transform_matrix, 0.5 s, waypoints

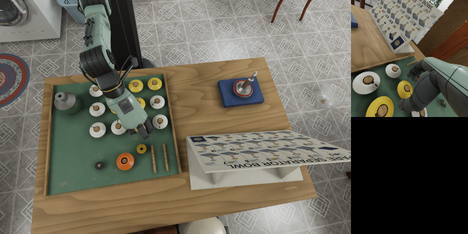R 589 113 49, 0 0 -100, 89 45 0, 70, tips 20 12 149, 31 102 150, 8 100 150, -13 48 79. Base. Camera 821 173 707, -34 11 -94, 15 99 6
matrix: -0.450 0.893 0.002 0.589 0.893 0.450 0.003 0.113 0.001 0.003 -1.000 0.049; gripper: 0.070; thumb: 0.020 0.012 0.149; index: 0.031 0.102 0.150; middle: 0.008 0.100 0.150; ring: -0.013 0.048 0.079
base: 0.000 0.000 0.000

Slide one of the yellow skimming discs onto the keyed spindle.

matrix: -0.450 0.893 0.003 0.589 0.893 0.450 0.003 0.113 0.001 0.004 -1.000 0.036; gripper: 0.066; thumb: 0.020 0.013 0.149; index: 0.031 0.097 0.150; middle: 0.008 0.099 0.150
